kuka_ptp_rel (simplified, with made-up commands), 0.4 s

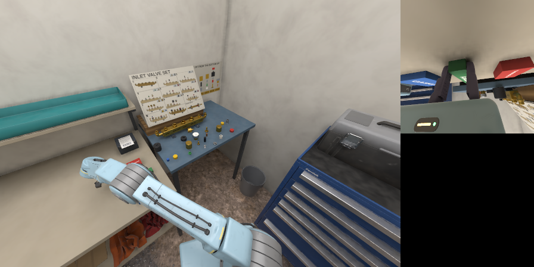R joints -54 68 -8 49 -42 89 96, 529 469 799, 17 -39 -90, 91 41 0, 30. Torso joints 460. Head -13 38. Camera 24 165 1460, 76 -18 -62, -23 -97 0

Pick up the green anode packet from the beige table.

PTP_REL {A1 -0.02, A2 -0.26, A3 -0.06, A4 0.05, A5 -0.05, A6 0.25, A7 -0.20}
GRIP(0.0)
